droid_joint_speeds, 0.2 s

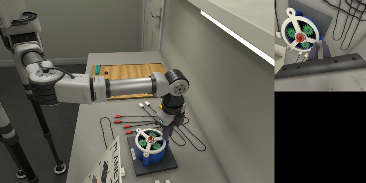R joints 69 91 -92 74 -89 89 -124, 766 -327 92, 0 -1 -100, 77 64 -1, 15. Torso joints 637. Base. Camera 587 -802 641, 11 80 -59, 99 -12 2

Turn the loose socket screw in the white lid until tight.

[0.02, -0.01, 0.00, 0.03, 0.00, -0.03, -2.08, 0.86, 0.000, 0.000, 0.000, 0.00]
